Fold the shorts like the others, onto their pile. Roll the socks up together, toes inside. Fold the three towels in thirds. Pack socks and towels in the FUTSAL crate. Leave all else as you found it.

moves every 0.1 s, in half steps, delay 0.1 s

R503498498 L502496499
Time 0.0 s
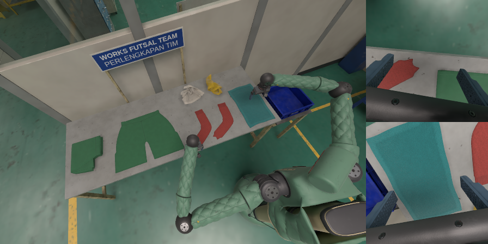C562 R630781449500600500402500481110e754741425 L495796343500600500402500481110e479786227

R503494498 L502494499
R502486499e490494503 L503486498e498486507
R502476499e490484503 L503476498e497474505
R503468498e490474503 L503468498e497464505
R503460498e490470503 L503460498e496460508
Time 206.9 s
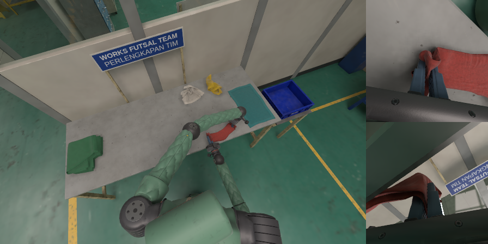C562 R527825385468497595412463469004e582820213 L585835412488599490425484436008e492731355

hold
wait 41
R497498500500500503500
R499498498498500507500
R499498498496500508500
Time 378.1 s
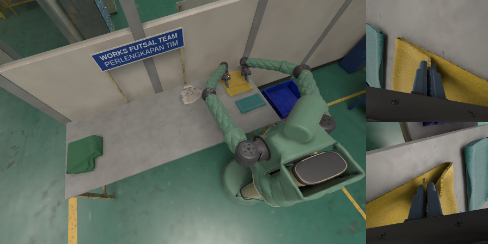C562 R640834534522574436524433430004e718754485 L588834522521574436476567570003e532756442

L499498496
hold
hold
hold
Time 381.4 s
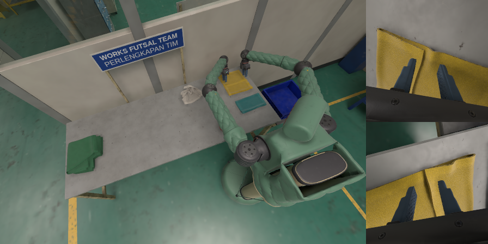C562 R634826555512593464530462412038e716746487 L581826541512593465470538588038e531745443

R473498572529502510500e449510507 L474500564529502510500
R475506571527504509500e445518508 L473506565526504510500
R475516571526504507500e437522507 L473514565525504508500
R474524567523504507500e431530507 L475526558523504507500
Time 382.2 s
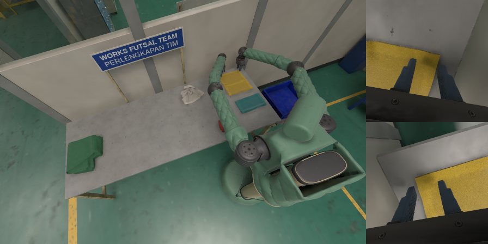C562 R625833582502600494529494404038e704749488 L572832566501600494471506595038e543748446

hold
hold
R498498497 L499498496
R498510497 L499508496
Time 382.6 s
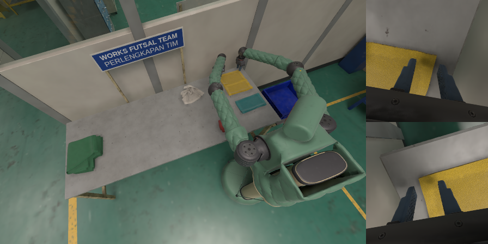C562 R625832582501600495529494404038e704749488 L572832566501600495471505595038e543748446

R496522495 L501520494
R496528495 L499526493500498500500
R496524495 L499526493
R499516496 L497516493500498500500
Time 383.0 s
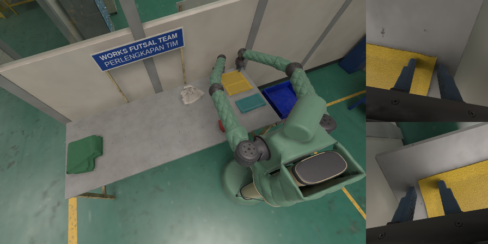C562 R625838582501600494529494404038e703752488 L572837566501600494470506595038e546752446

R499508496 L498506491
R500508497 L499506493
R500506497 L498504494
R500504497 L498502494
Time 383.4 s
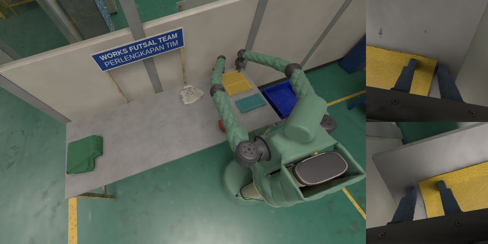C562 R625838582501600494529494404038e702753488 L572838566502600494470506595038e547753447

hold
R500504497502500499500
hold
hold
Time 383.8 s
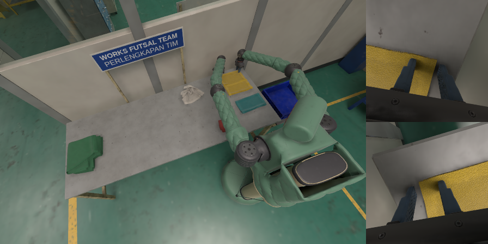C562 R625838582502600494529494404038e701753488 L572838566502600494470506595038e547753447

R502504493500500500483 L500502490500500500483
R503502485497500500500 L502502483499500498500
R505502483 L502500480497500500500
R503502490499500498497 L500500484
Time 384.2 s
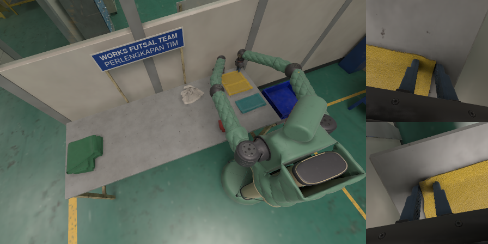C562 R625838580502600493529492405021e703753488 L572838564502600492469508595021e545752446

R502502493499500498490 L501500492500500500500
R502502496
R502502496500500500509
hold
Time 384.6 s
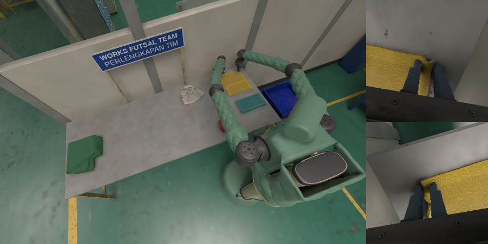C562 R625838580503600492529491405012e703753488 L573838564502600492469508595021e545752446

hold
hold
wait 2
R502502496503500500490 L498500491500500500490
R504502492503500500490 L500500487503500500490
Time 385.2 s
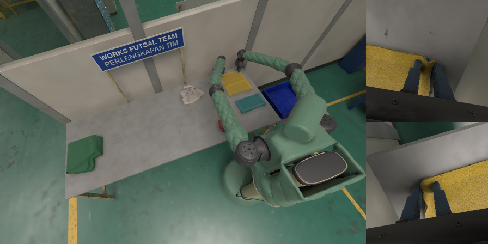C562 R625838580502600492529492405020e703753488 L573838564502600492469508595021e545752446

R504500489503500500490 L500500487503500500490
R501502492502500499494 L498500491503500500494
R502502496500500500495 L501500494500500500494
R500504497
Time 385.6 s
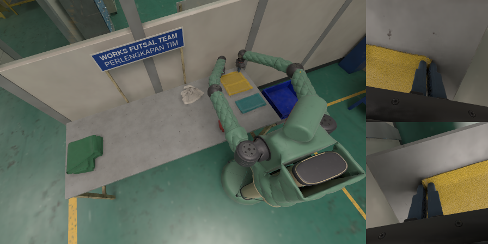C562 R626838579502600493529493405005e705753488 L573838563502600493469507595005e542751446

L498502494
L498502494
R500504497502500499490 L498502494500500500490
hold
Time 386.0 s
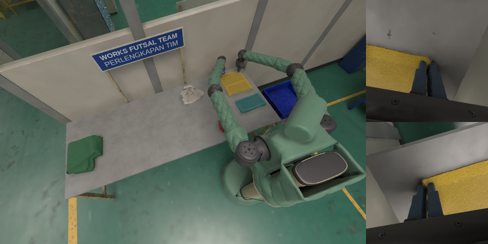C562 R625838579502600493529493405004e705753488 L573838563503600493469508595004e542752446

hold
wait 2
R503492490504500502500 L500492490507500502500
R506482485510500503500 L503480485512500506500
R510464474517500505500 L504462476518500506500
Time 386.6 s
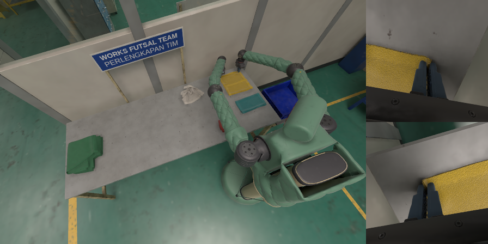C562 R626837578501600495529495405004e709752487 L573837562501600496469505595004e536749444

R511450466521500507500 L509448467521500507500
R513442462518500506500 L510442461519502505500
R513444462515500506500 L513444459517502505500
R513450462512500506500e539482492 L512450460514500504500e473462491
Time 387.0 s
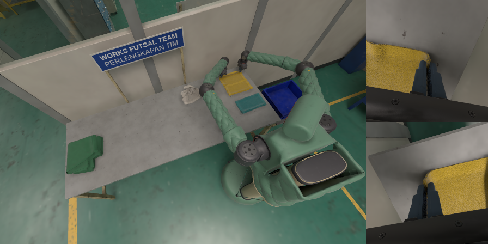C562 R628828572497600509529509405004e726746484 L575828556497600509470490595004e520737439

R513454464511500504500 L511454463511500504500
R514454460511500504500 L512454460511500504500
R515458455512500503500 L512458454512500503500
R516464449517500505500 L514466448515500506500
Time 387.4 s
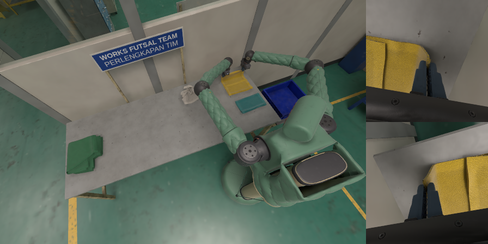C562 R631819564494598517529518406004e738741480 L578819548494598518470481594004e512727435

R518472445518500506500 L515472445518500506500e479472486
R520480445519500508500 L519478444521500507500e482474487
R519486447521500507500 L516482446521500507500e487478490
R519496447521500507500 L518496445521500507500e492486493
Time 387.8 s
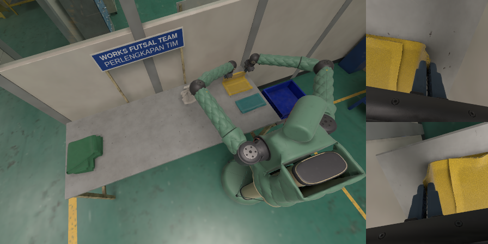C562 R635814553490595530527532409004e752739474 L582814537489594531471467590004e506718430

R517504448521500507500 L516506446519500508500
R518520449521500507500 L516520449519500508500
R515530452519500505500 L514528453519500508500
R513534456518500506500e525524483 L513534456519500505500
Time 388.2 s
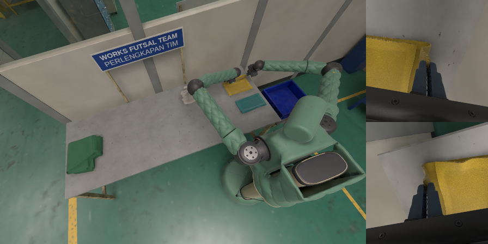C562 R639816542485589544526546415004e762743468 L586816526485588544474453584004e503716429

R515536458518500506500 L512536457518500506500
R515536458518500506500 L513538456518500506500
R515536458517500505500 L513536456517500505500
R513536459517500505500 L512536457515500506500e512534511
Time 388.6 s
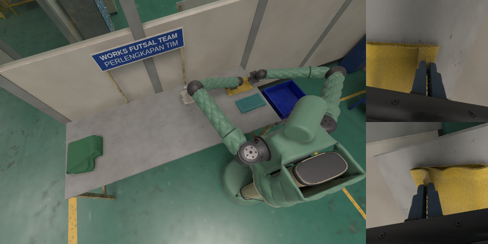C562 R642824534481582554523557421004e769748463 L589824518481581556476441577004e503721429

R514538460517500505500 L512538460515498506500e516532513
R512532467512500503500 L511532468512500503500
R507522477507500502500 L505522478508500504500
R503510488504500502500 L500508487504500502500
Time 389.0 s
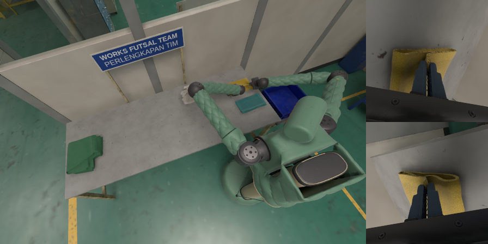C562 R645832526479576562522565427004e773753460 L591832511479575563478434572004e504726430

hold
L498498497
hold
R499494498502500499534 L499496498501500502534
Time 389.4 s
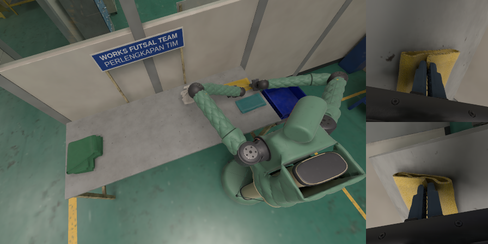C562 R645833525478575563521566428004e773754459 L592833510479574563478433571004e504726431

R499488498 L499488498
R500480497504500499500e494494505 L501482494502498499500
R503476490e497492502 L503478490502498499500
R503476485500500500500e498490501 L504476486500500500500
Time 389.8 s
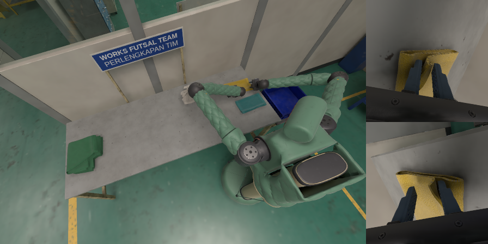C562 R645831525479574564522567429038e774752459 L592831509478574564477433570038e504725430

R505476481493500498500 L507476479494500499500
R506472475489500496500 L507474474489500496500
R508468468482500494500 L508470468482500494500
R508464468478500492500 L509464467478500492500
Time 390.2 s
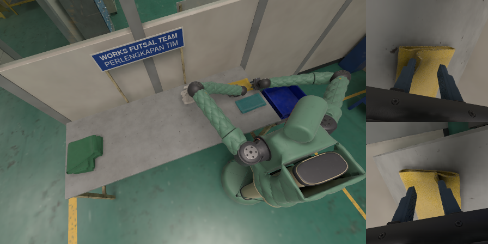C562 R647826521480578559523563425038e775748458 L593826505479578559476437574038e502720429

R505474478485500494500 L507474477485500494500
L503488490
L499498498497500500500
hold
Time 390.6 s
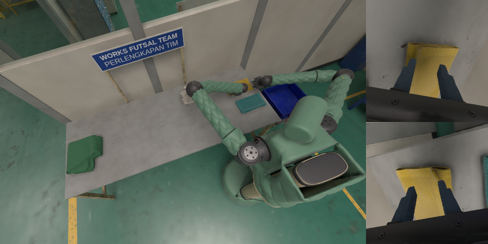C562 R648822518482583552525555420038e776746458 L595822501482583552475445579038e501718428

L499498498
hold
hold
R499494496 L498498497
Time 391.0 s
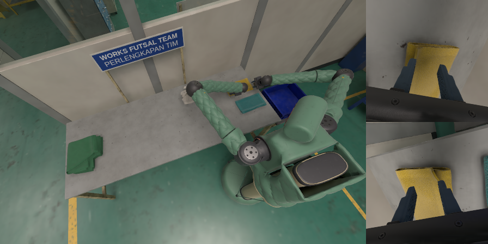C562 R648822518482583552525555420038e776746458 L594822502482584552475445580038e501718428

L497498500
hold
hold
hold
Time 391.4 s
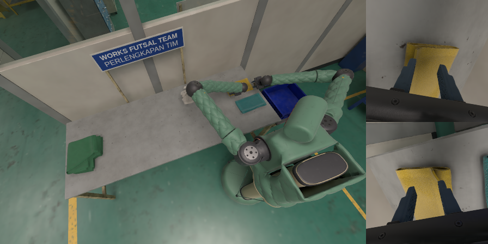C562 R648822518482583552525555420038e776746458 L594823502482584552475445580038e501718428

R486484496494504499500 L482486494497502500514
R472470494488510502500 L463474492492504499500e477482480
R451454493484514502500 L438458493485506497500e458468464
R440446492480518501500 L424450492482508497500e448466454
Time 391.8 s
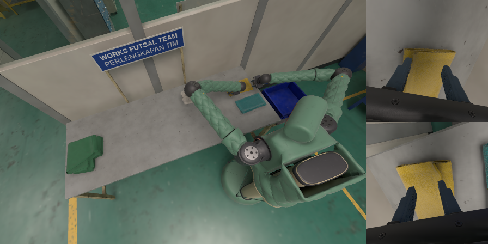C562 R642817517485587547519550415038e771744462 L587818501484587547476450584052e496713423

R430444492476522502500 L413446493479508496500e443468448
R424452492474522503500 L411452494478510497500e451476452
R418468491477522503500 L410462500478510497500e453488453
R414480492478522502500 L409472501479510496500e455498457
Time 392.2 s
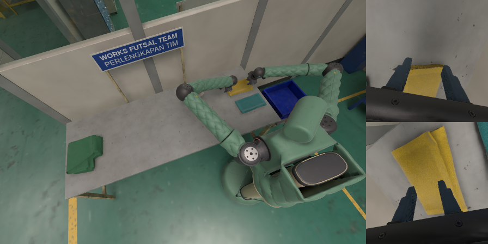C562 R627808516490594533504534406038e755741472 L569809501489593534482465592052e483706411

R410492493483522504500 L405480507485510497500e459508461
R405498494487520503500 L403484511489510499500e465510466
R401502492491520502500 L403486516490510500500
R400502493493520501500e388508539 L404488518493510501500
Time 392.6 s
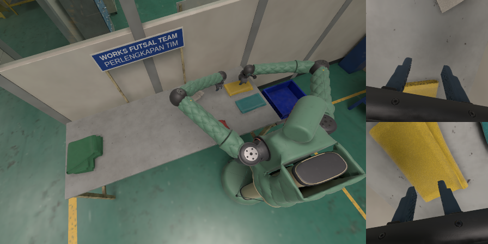C562 R607808515492597524488523403038e735742482 L548806504492597525488474596052e474706401

R403504493491518502500 L408490520493508501500
R400504493491518502500 L408490522493508501500
R403506493491518502500 L410492526492510499500e489520493
R401506495491518502500 L412492527492510499500
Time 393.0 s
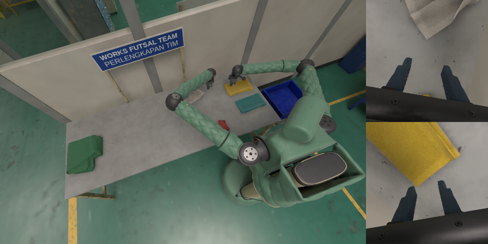C562 R586810514495598519475517405038e714743487 L529805509494598519495480598052e469709395

R401508495493518503500e388520513 L414492530493508501500
R403510493493518503500e387520509 L416494529493508501500
R404508495491520502500e390522503 L417496531493510501500
R404510495490520500500e383528498 L418500529492510499500
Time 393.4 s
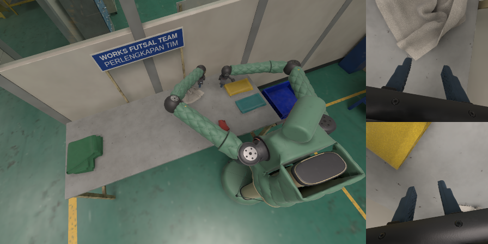C562 R564812513496599513462510408038e692746489 L510804515496599514502486599052e467712394

R404516495490520500500e384532493 L420508531492510499500
R407524495488520502500e388534487 L424516533492510499500
R411530497488520502500e387534483 L427526533492508499500
R411532497488520502500 L428534535492508499500
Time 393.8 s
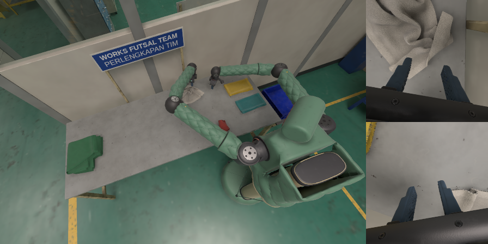C562 R543818513497600504448502414038e670751487 L493808523499600507509493599052e469718398

R412534496488518502500 L431538535492510499500
R415536496491518502500 L435540534493510501500
R432530498493516501500 L447536527494506499500
R451520496494512502500 L464524519496504501500
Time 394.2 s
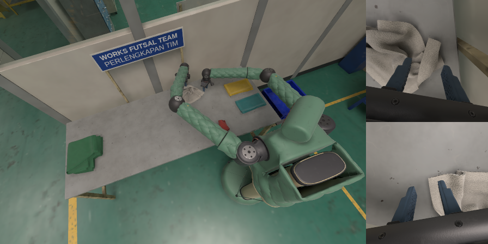C562 R525826513497600497438496422038e650758482 L479817530500600501515499599052e474727405

R478508497 L482508509498502501500
hold
L503494498
R502496499500500500500
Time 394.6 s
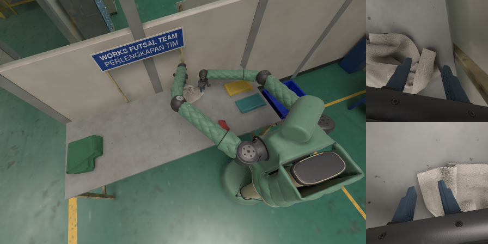C562 R522827512496600496436494424038e647759481 L476819531500600500516500599052e475729407

Re474502490
hold
R503496500
hold
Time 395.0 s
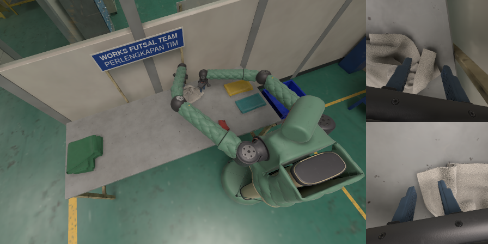C562 R522827513497600495436494424038e646758481 L476819531500600500516500599052e475729407

hold
R504496499 L504494499
R507496499 L506494501
R507496499 L507494499
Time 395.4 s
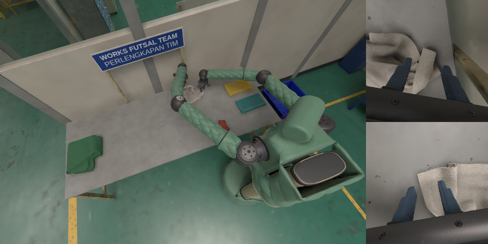C562 R523827513496600495436494424038e647758481 L477819532500600500516500599052e475729407

L504494499e524512527
Le523514525
hold
L502498496500500500490
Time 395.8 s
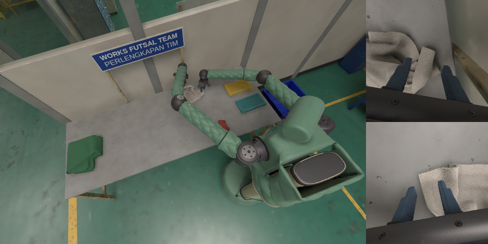C562 R523827513496600495436494424038e647758481 L477818532500600500516500599052e476728407

R502500499 L503504498500502500500
R502504499 L503512500500504500500
R502512499 L504524502500506500500
R503516500 L504534502498506501500
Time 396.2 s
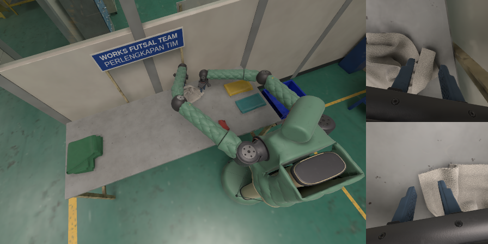C562 R523829513496600495436494424038e647759481 L477822532500600500518500598042e476731408

R503518500 L503540500498506501500
R502518499503502500500 L504540499500508500500
R502520499 L502540499e528546529
R503518498 L503540498e531542532
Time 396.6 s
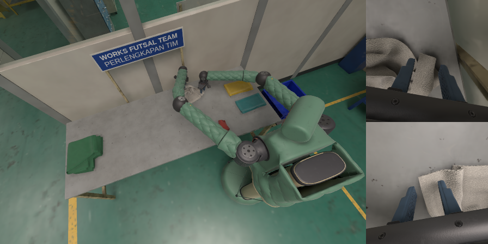C562 R522833513496600496435495424038e646762480 L477831533500600500523500597042e478736410

R503516498 L503532498
R502510499 L503520498
R502504499 L502510499
hold
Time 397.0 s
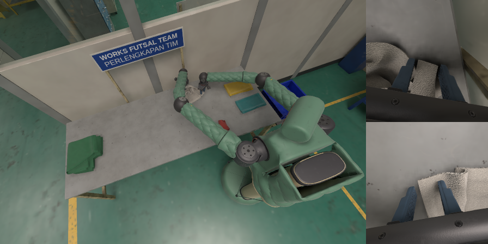C562 R523837513497600496435495424038e646764480 L477837533500600500523500597042e479739411

R503496498
hold
L503496498500500500460
L503496498500500500460
L502496499500500500460
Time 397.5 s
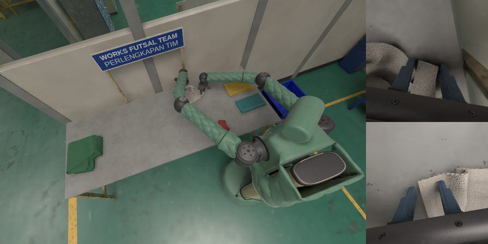C562 R523837513496600496435495424038e646764480 L477837533501600500523500597030e479739411

L502496499500500500490
L503496498501500502495
hold
L500496497498500501490
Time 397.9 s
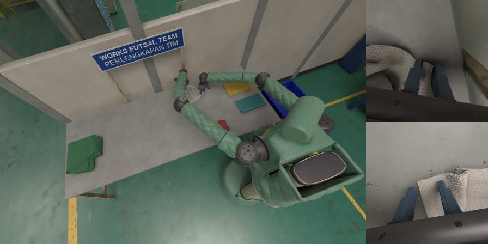C562 R523837513496600496435495424038e646764480 L477837533500600500523500597005e479739411

L500496497498500501495
L503496498500500500500
hold
hold
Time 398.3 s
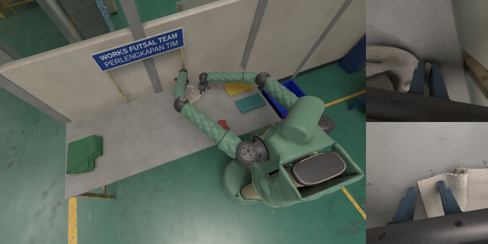C562 R523837513496600496435495424038e646764480 L477837532500600500523500597005e479739411

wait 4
R502500499
R502506499498500501500
R503510498
R503508498498498501500
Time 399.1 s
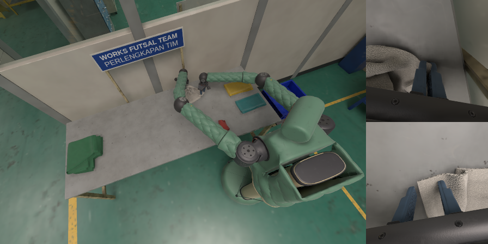C562 R523838513496600496435494424038e646765480 L477837532500600500523500597005e479739411

R503506498
hold
R503504498
hold
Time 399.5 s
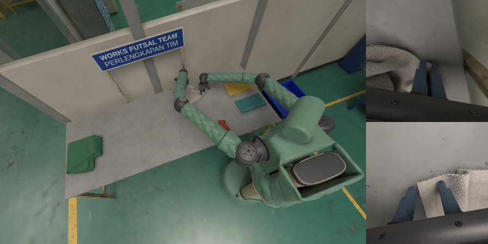C562 R523838513496600495436494424038e646765479 L477837532500600500523500597005e479739411

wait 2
R501502494500500500483
R497502490497500502500
R492502486
hold
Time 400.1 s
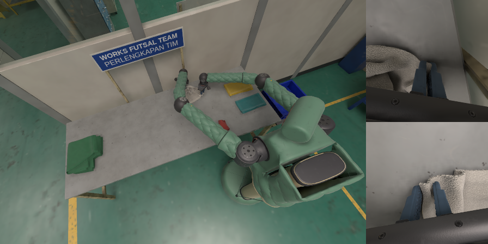C562 R522838512495600494436492424021e646766479 L477837532500600500523500597005e479739411

hold
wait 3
R502502496500502500490
R499502493500502500490
R498502491500500500490
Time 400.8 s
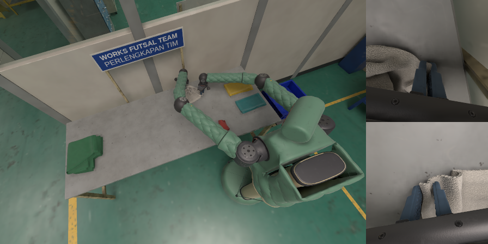C562 R521838511495600494435492424021e645766479 L477837532500600500523500597005e479739411

hold
R502502496502500499494
R502502496500500500494
hold
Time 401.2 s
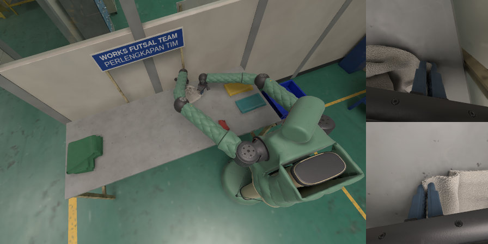C562 R521838511495600494436492424004e645766479 L477837532500600500523500597005e479739411

hold
hold
R503502498500500500490
hold
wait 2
